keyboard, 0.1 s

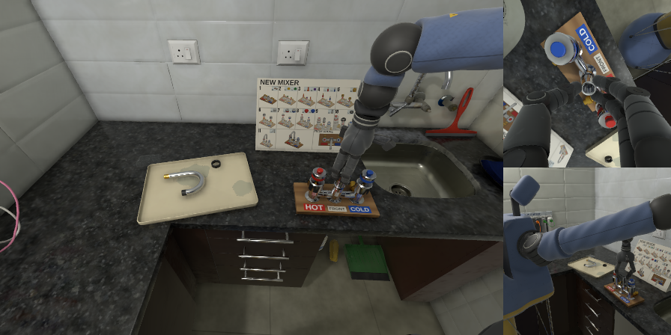R 287 482 471, 1 100 -2, -64 -1 -77, 16, tips 0 -20 176, 15 18 178, -15 17 178. Base. Head -6 44. Camera 619, 0 70 72, 100 0 0

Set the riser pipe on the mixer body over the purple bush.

> s1 e10 x15
